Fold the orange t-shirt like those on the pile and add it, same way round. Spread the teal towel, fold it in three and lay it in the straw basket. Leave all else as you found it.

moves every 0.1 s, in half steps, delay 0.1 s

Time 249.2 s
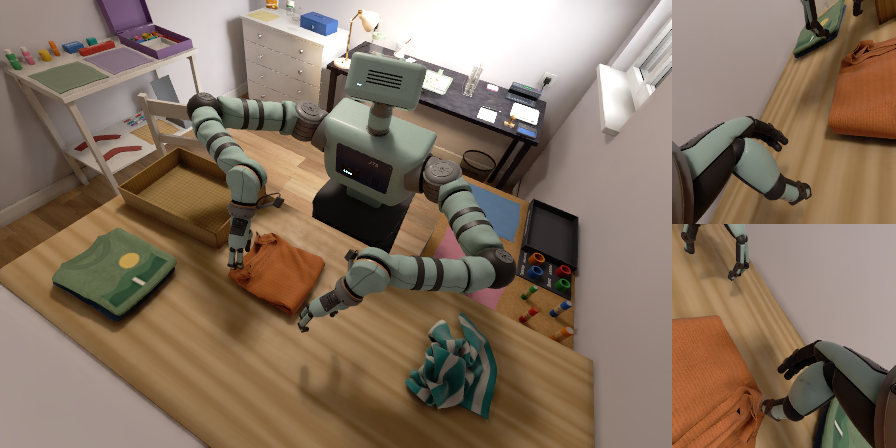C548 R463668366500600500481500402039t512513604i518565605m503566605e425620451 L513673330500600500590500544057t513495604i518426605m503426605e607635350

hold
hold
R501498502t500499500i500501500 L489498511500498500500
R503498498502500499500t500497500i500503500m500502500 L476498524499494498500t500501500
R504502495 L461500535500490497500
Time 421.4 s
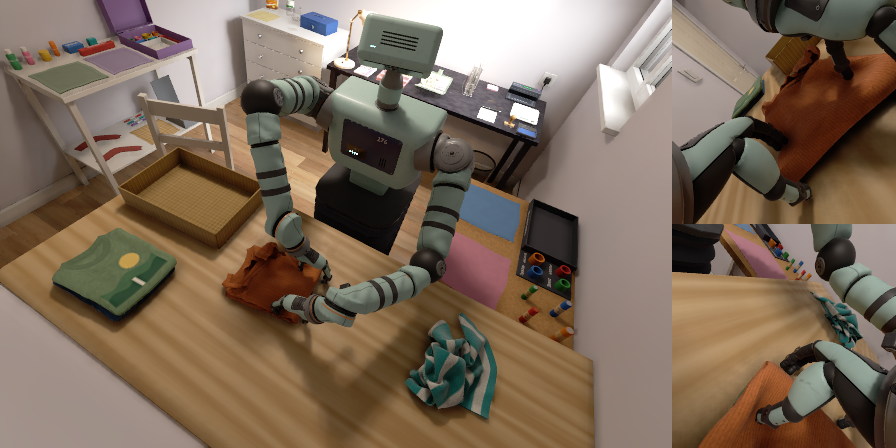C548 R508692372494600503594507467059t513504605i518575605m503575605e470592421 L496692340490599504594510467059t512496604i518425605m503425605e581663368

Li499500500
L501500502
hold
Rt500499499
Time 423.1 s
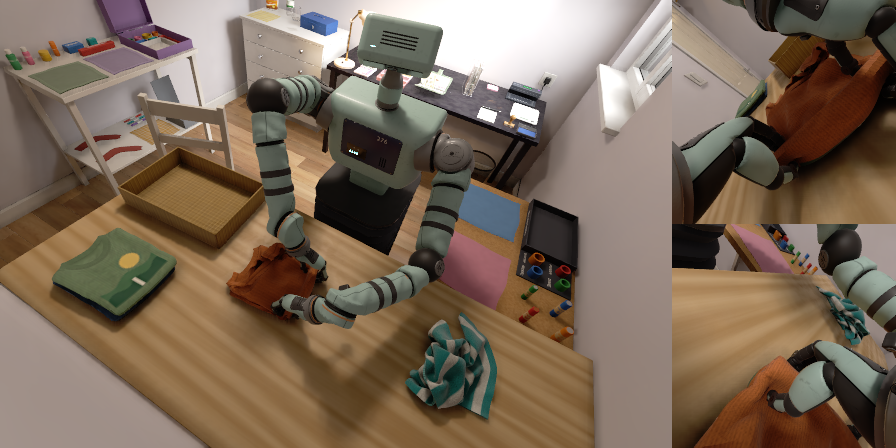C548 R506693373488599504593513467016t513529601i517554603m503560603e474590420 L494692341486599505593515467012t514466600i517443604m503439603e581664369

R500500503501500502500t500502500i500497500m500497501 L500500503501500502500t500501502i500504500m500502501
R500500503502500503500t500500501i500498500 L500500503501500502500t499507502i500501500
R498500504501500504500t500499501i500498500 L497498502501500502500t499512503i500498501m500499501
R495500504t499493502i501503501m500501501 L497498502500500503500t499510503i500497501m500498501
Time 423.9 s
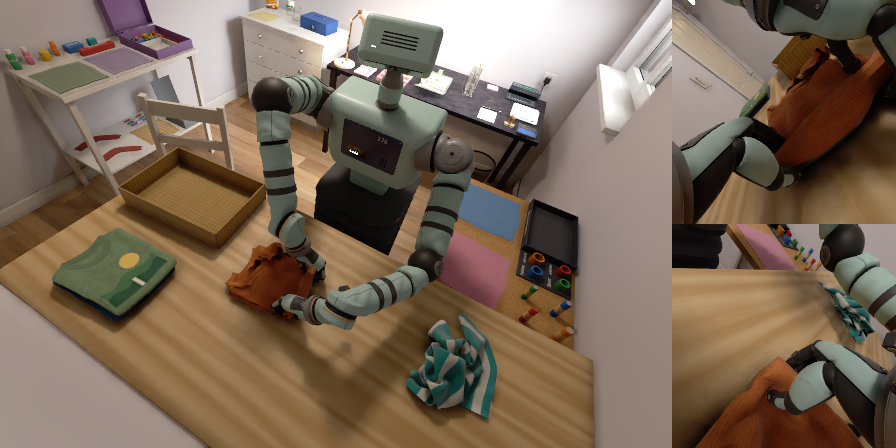C548 R505692373484598506593518467018t513526603i517557605m503558605e476589420 L494692341482598506593519467021t513475604i517443605m503441605e581665369

R495500504500500503500t502520493i500487496m500492498 L497498502500500503500t502480492i500513496m500507498
R496500505501500504500i499488496 L497498502501500502500
R498500504t502518493m501494498 L498498504501500502500i499512496m500505499
R497500502501500502500i499488496m501493498 L498500504501500502500t501486494
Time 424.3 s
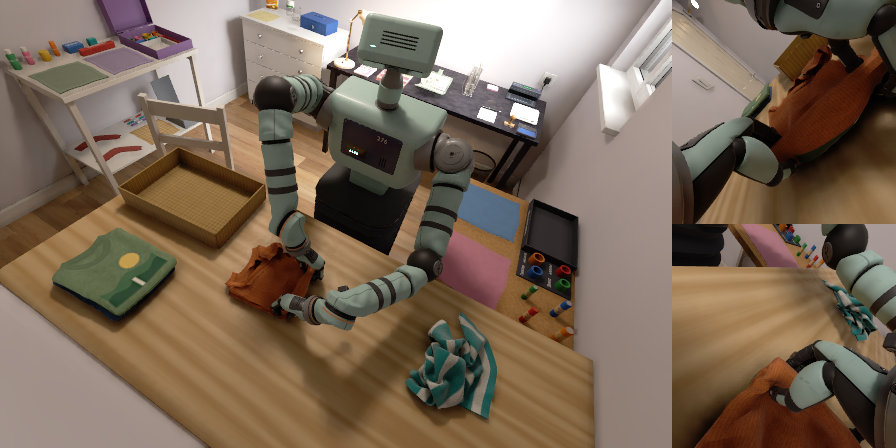C548 R504692374481598507592520467009t513531603i518552604m503554604e478588420 L493692341480598507592521467006t514465602i518447604m503446604e580665369

R495500504502500503500t503518493i500487496 L497500502501500502500t501485494i499512496m500505499
Rt503518492 L497498502500500503500i500513496m501505498
R495500504500498503500t502519492m500493497 L495498504500500503500t501484493m501505498
R495502504501498504500i499487495 L495498504501500502500i499514496m500506498
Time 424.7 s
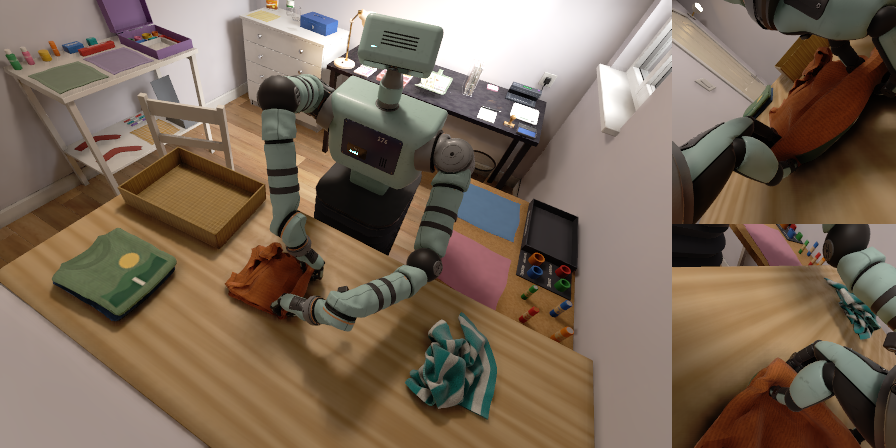C548 R504692374479598508592522467009t513531603i518552605m504554605e479587420 L492692342479597507592523467006t514465602i518447604m503447604e580666370

L497498502501500502500
R498500504m500493498 Li499514495
L498500501t501483493
Ri500487495 Lm501506498
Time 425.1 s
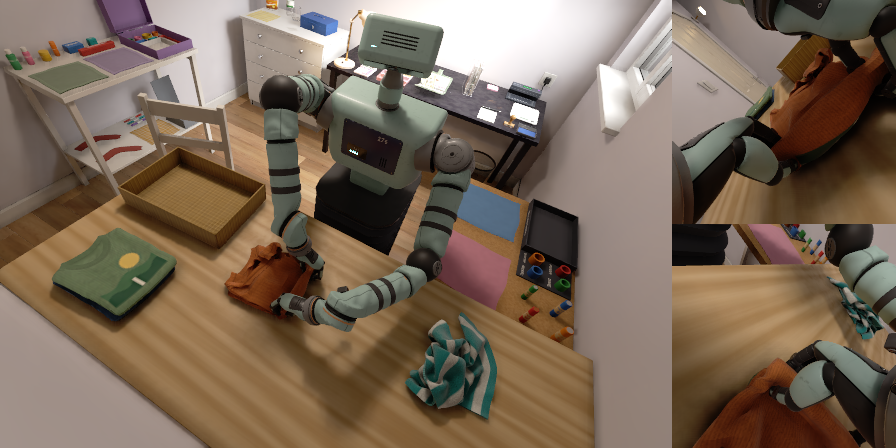C548 R503692374477597508592524468008t513531603i517551604m503553605e481587420 L492692342477597508591524467005t514465602i518448605m503448604e580666370

Rt502520491m500493497 Lt501483492i499514495
Lt501482492
Li499515495
hold
Lm500506498
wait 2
R498500504 L498498501m500507497
R495488504 L497486502499500498500
R492474506500500497500 L494472505
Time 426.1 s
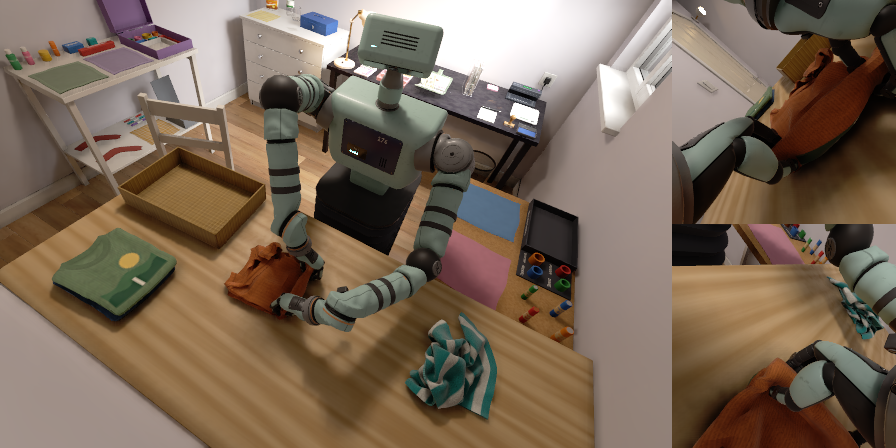C548 R503692374477597508592524468008t513531603i517551604m503553604e481587420 L492692342477597508591524467005t514465603i517448605m503449604e580666370

R489458509499500496500 L491458507499500496500i500516494
R487444510496500495500e474468525 L487444510498500494500
R485440514498500494500i499487495e469468529 L484438512496500495500t501481491
R485440514498500494500e474470528 L484440515498500494500
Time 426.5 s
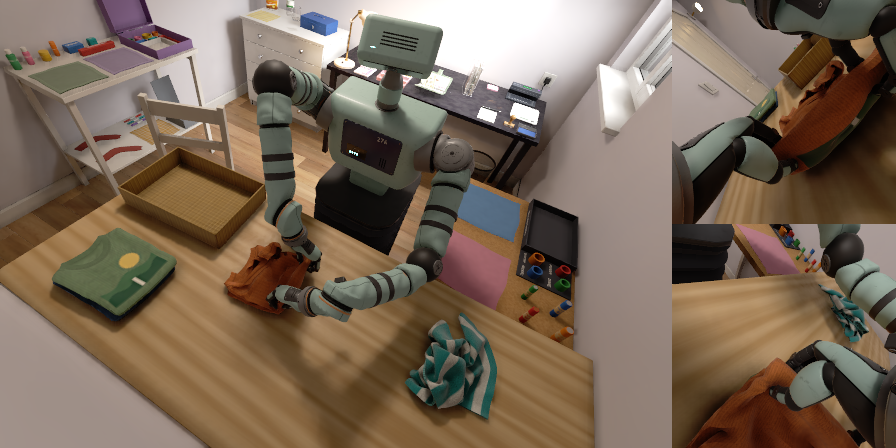C548 R500681376481598507592520467007t513532603i517551604m503552604e475579426 L489681343481598506592520467004t514465603i519448605m503449604e578660367

R485440514498500494500e466472531 L484440515498500494500t501481491
R482440516499500493500e462478532 L484440515498500494500
R481442515499500493500e460480536 L482442516498500494500
R481444515498500494500e460484536 L482442516497500492500
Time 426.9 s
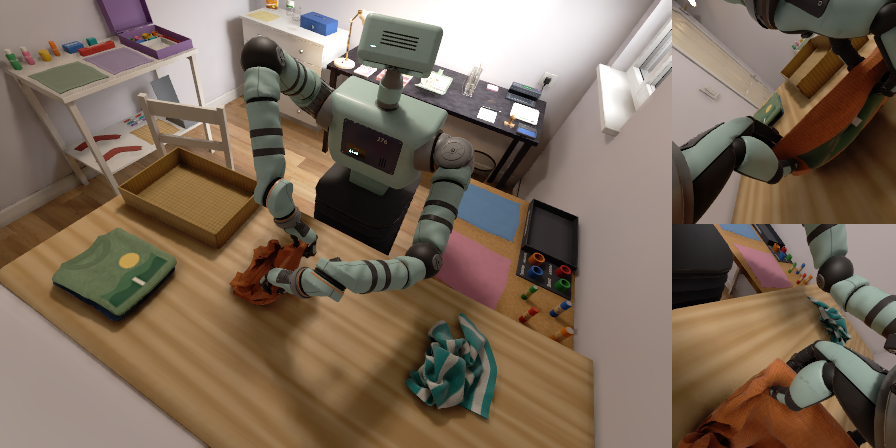C548 R497669378485599505593515467007t513532603i516551604m503552604e470573432 L486669346485599505593516467004t515465603i519448605m503449604e575654365

R482442516498500494500e459486539 L482442516497500492500
R485442517498500491500e457490539 L484442515498500494500
R485442517498498491500e461492538 L487440515498498494500
R485442517498498494500e471490535 L489440516498498494500
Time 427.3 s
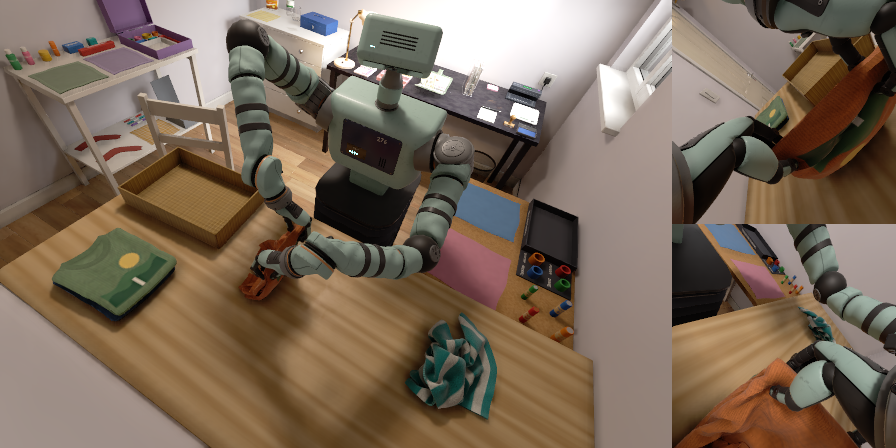C548 R493657381491600503594509467007t513532603i516551604m503552604e460569441 L482657348491600503594510467004t515465603i519448605m503449604e570644363

R489442519499498496500e471494535 L494442518498498494500
R492440519498496494500e474496535 L495442519498496494500
R492442519498496494500e480494533 L495442519498496494500
R493444521499496493500 L498442520498498494500
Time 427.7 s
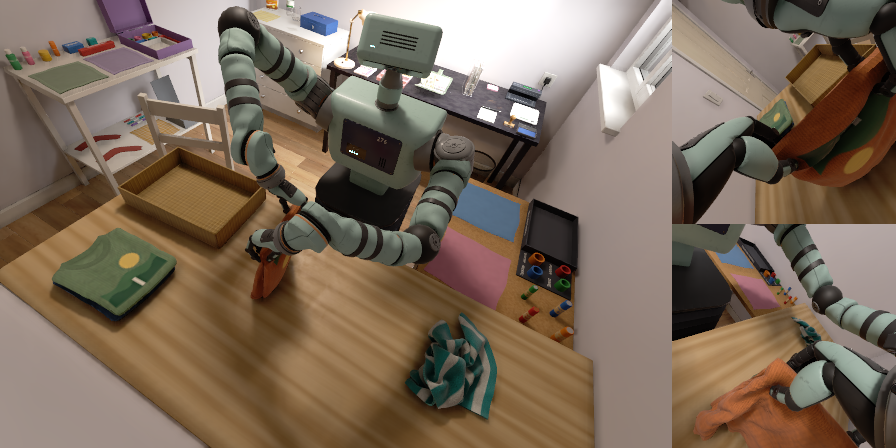C548 R490643385496600501595504469007t513532603i516551604m503552604e453566453 L480643353496600501595504469004t515465603i519448605m503449604e565632362

R496448521 L500446520499498496500
R496456518499498496500e481502525 L501454517499498496500
R498466514e481508518 L501464512499498496500
R499476508500498497500e492502509 L500476510
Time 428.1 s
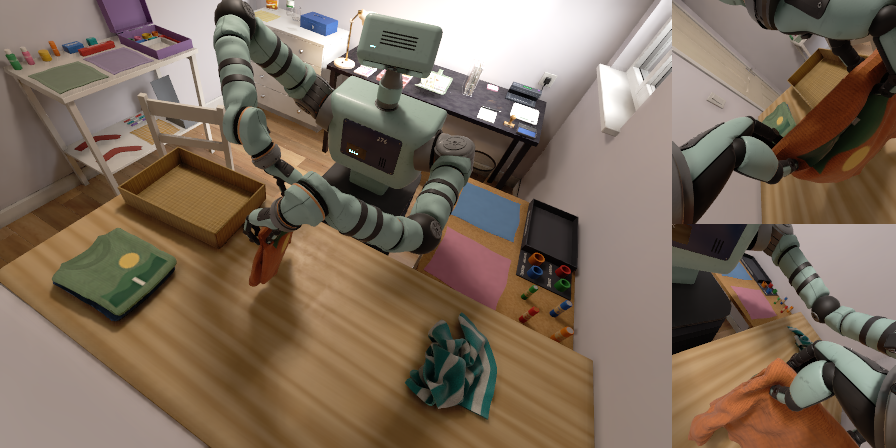C548 R489634389499600500596501471007t513532603i516551604m503552604e450565458 L480634356499600500596501471004t515466603i519448605m503449604e563626362

R501486504e498500501 L502486506
Rt502519492
hold
Rm501493498
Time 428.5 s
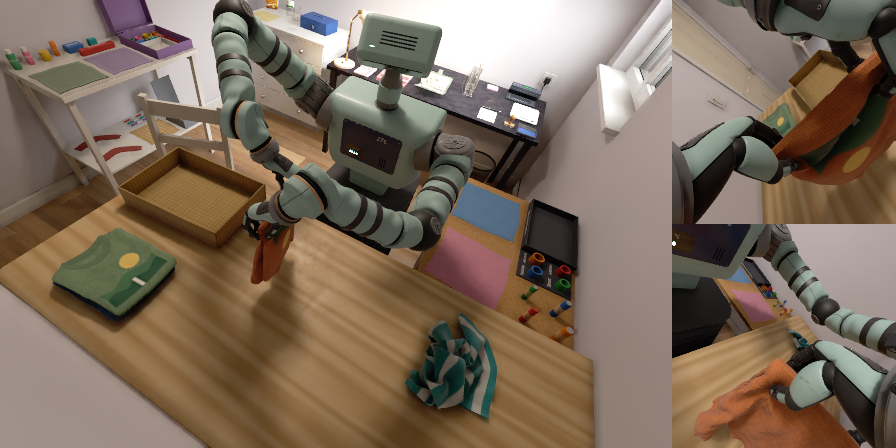C548 R489632389500600500596500472007t513532603i516551604m503552604e449565460 L479632356500600500596500471004t515466603i519448605m503449604e563623363

hold
Ri501486495
Rt502520491
Ri500485495
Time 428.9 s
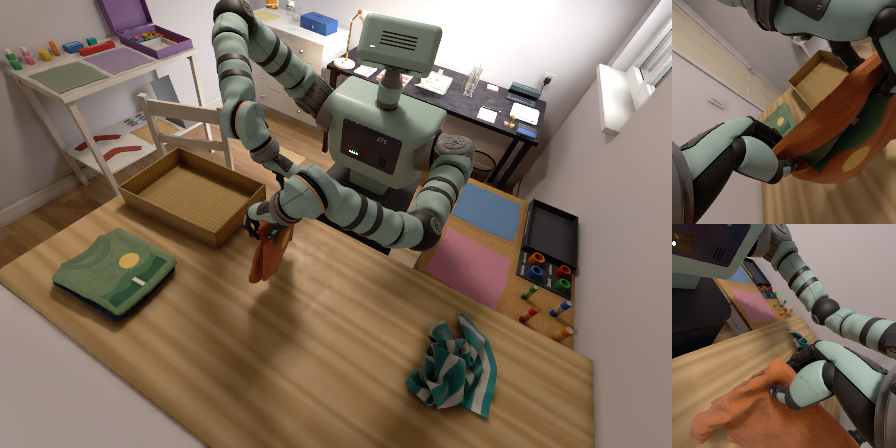C548 R489632389500600500596500472007t514532603i517551605m504552605e449565460 L479632356500600500596500471004t515466603i519448605m503449604e563623363

hold
Rm500492497
Ri499485494
hold
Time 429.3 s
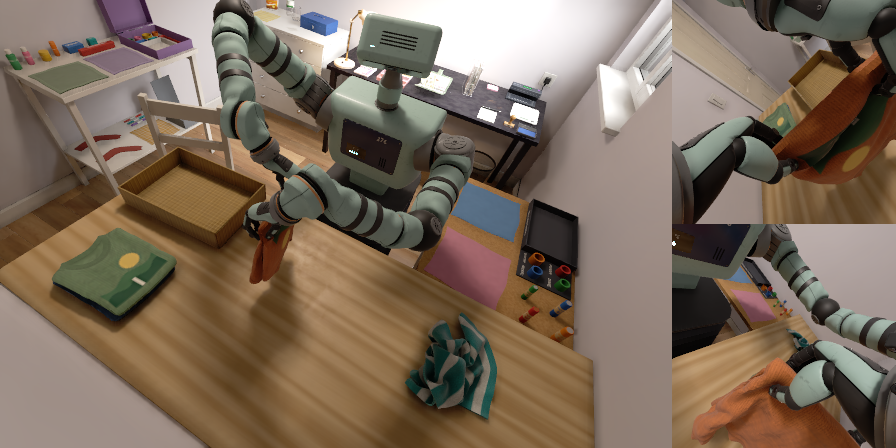C548 R489632389500600500596500472007t514532603i517551605m503552605e449565460 L479632356500600500596500471004t515466603i519448605m503449604e563623363

Rt502521491
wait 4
Ri500484494
R502496503
R502496509500496500500 L508496507500494500500
R502494516500492500500m500492497 L515494513500488500500
R501494524498488501500 L523494520500484500500
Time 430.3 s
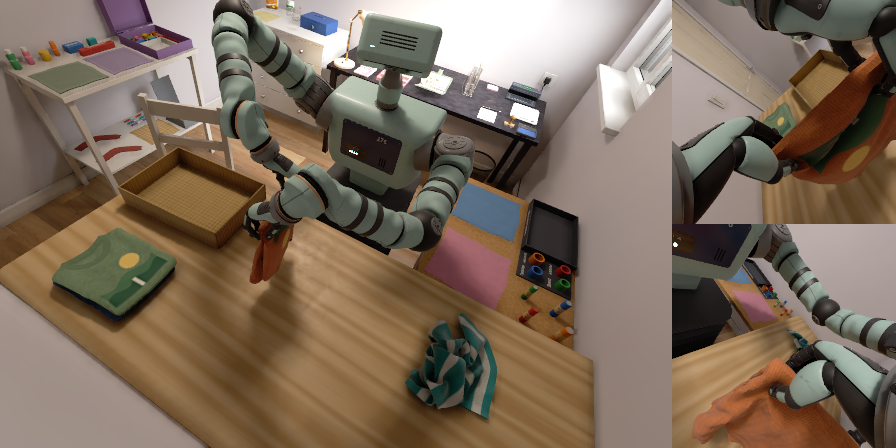C548 R489632390500600500596500473006t514532604i518551605m503552605e449565460 L480632357500600500596500473004t514466603i519448605m503449604e563623362

R501494530498484501500 L530494525500480500500
R502492532500480500500 L532492528500476500500
R502492532500480500500t501522490 L531494529500476500500e527502489
R501494530500482500500 L531496529500478500500e524504492
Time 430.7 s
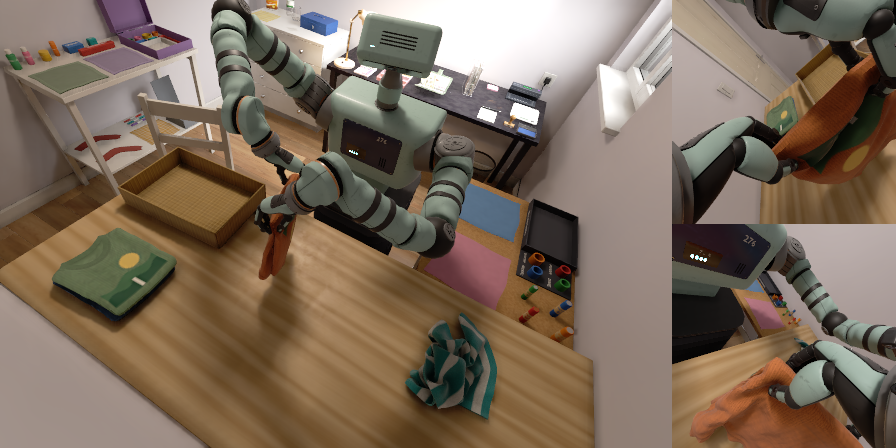C548 R489631396500600500599500486006t515532604i518551605m503551605e447565464 L486631363500600500600500490004t514466603i519448605m503449604e572625358

R501496530500480500500 L531494529502476499500
R501496530502480499500 L531494529502476499500
R501494530502482499500 L529496531500478500500
R503496530500482500500 L530494532500476500500
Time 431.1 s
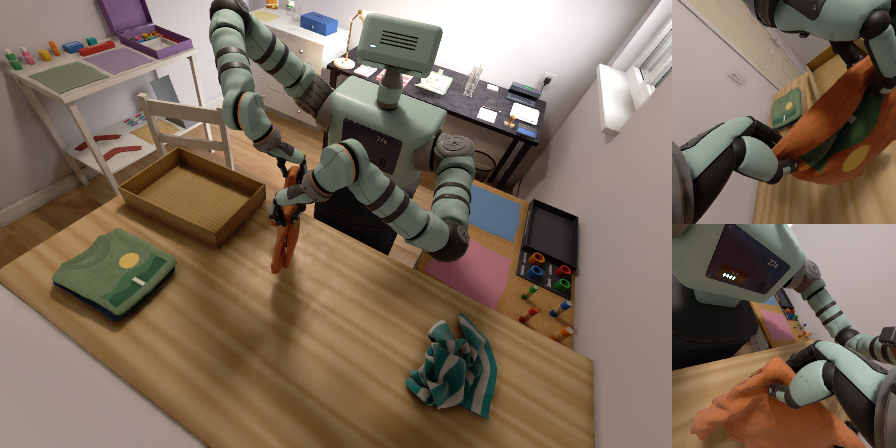C548 R489631402500600500600500499006t515532604i518551605m503551605e445566466 L492631368500600500600500507004t514466603i519448605m503449604e577623357

R503496530501480502500 L530494532502476499500
R504496528501480502500 L529496534502476499500
R504496525500480500500 L529496534500476500500
R502496526500480500500 L527496535500478500500
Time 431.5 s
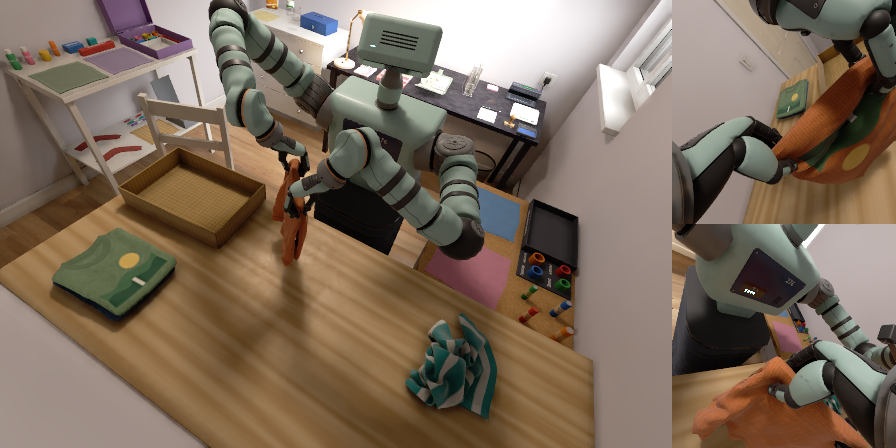C548 R489630408500600500599500514006t516532604i518551605m503551605e444566468 L498630375500600500597500525004t513466603i519448605m503449604e583618356

R504498528502482499500 L525496536502478499500
R505498526500482500500 L527496538502476499500e507466502
R504498525500482500500 L527498538500476500500e505466504
R504498525501480502500 L527498538500476500500e502462506
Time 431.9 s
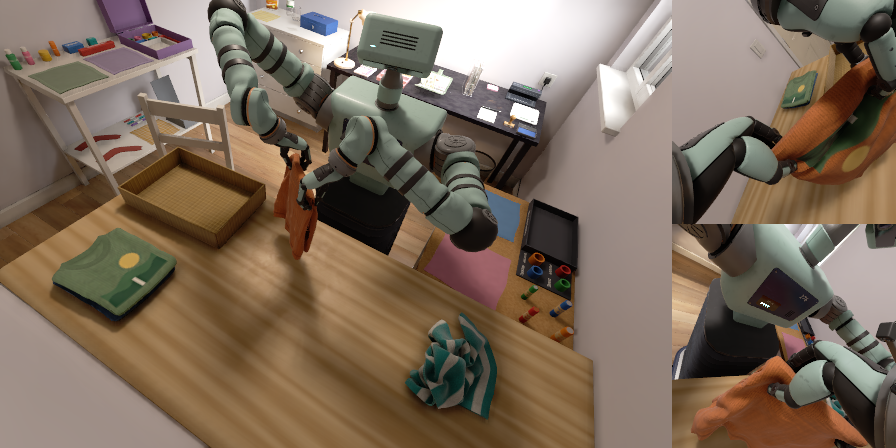C548 R489630414500600500595500530006t516532604i518551605m503551605e443567470 L505630384500600500590500544004t513466603i519449605m503449604e586608356

R507498525501480502500 L527498538500476500500
R507500525500480500500 L528498539502476499500
R506500524500482500500 L528498539502476499500
R506500524500482500500 L528500542500476500500
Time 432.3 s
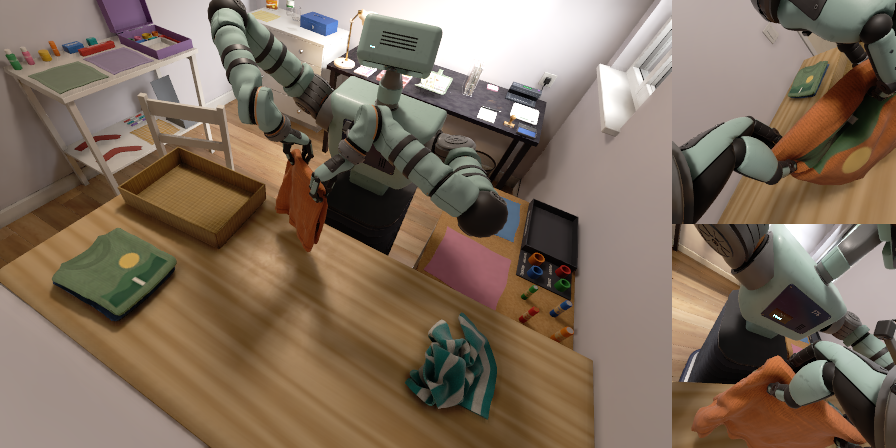C548 R490631419500600500590500543006t517532604i517551605m503550605e443567470 L510631391500600500581500558004t512466603i519449605m503449604e586600358

R506500524500480500500 L528502542500476500500
R504502522500480500500 L528500542502476499500
R506502521502482499500e505496496 L526500543502476499500e482448529
R506502521500482500500 L526502543499476498500e479450529
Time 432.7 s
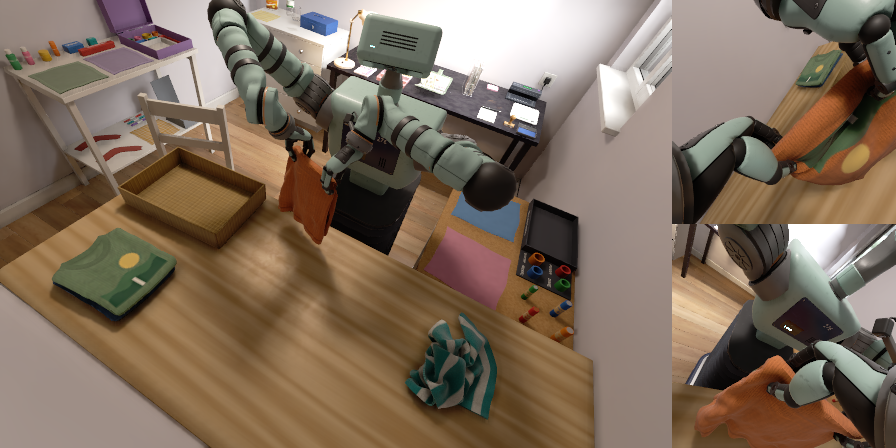C548 R491631424500600500583500555005t517533604i517551605m503550605e443567470 L515631400500600500569500573004t512466603i519449605m503449604e584587363

R506502521500480500500m501493497 L528502542499478498500
R508502519500482500500 L523502540500480500500
R508502517500486500500 L520502535502480499500
R506502511500488500500 L516502528502484499500
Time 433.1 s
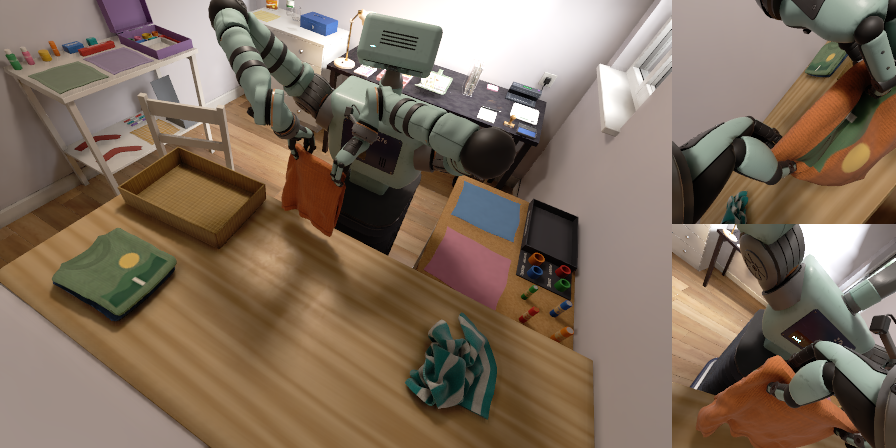C548 R492633428500600500574500567005t518533604i517551605m503550605e444566470 L521633410500600499554501584004t511465603i519449605m503449604e579572374

R503500508500492500500 L512500519500490500500
R504498505500496500500 L507498509e501484514
Le504492505
hold
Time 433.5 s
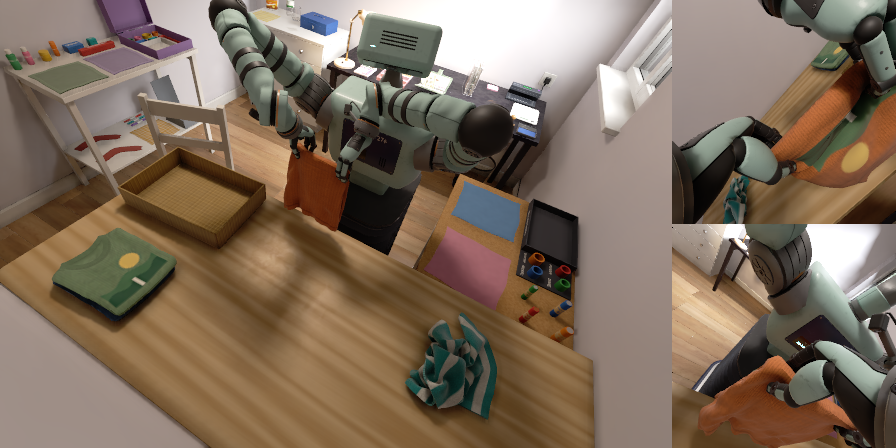C548 R493633429501600500570499571005t518533604i517551605m503550605e444566469 L523633413500600499548500588004t511465603i519449605m503449604e578569377

hold
R501498502
hold
hold
